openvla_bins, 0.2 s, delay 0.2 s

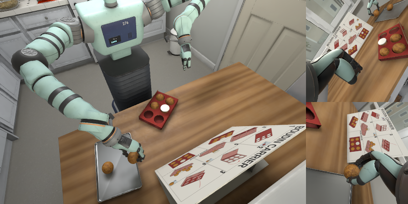R -71 200 523, 4 77 63, 97 12 -20, 34, tips 13 12 105, 18 60 105, 4 59 105. L 162 -171 719, 12 70 70, -17 -69 71, 0, tips 17 -37 68, 15 -39 104, 6 -36 62. Base. Camera 629, -5 -62 -78

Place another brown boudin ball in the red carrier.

145 100 151 127 116 110 62 128 128 128 128 128 128 128 128 128 128 128 128 128 128 128 0 128 128 128 128 128 128 128 128 128 128 128 128
